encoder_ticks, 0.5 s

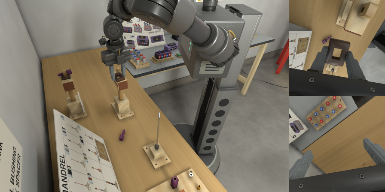R joints -22 147 27 94 -75 50 127, 471 -422 442, 0 0 -100, 0 100 0, 110. L joints 129 29 -118 114 -70 28 -69, 477 219 299, 0 0 -100, -87 -49 0, 39. Torso joints 720. Base. Camera 398 895 724, -4 -78 -63, -100 5 0
1798,3718,2354,3123,1193,2616,3489,110,3521,2375,706,3344,1255,2369,1265,39,720,0,0,2048

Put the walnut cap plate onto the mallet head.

1798,3718,2355,3125,1193,2615,3491,110,3512,2257,748,3266,1264,2411,1250,29,719,0,0,2048
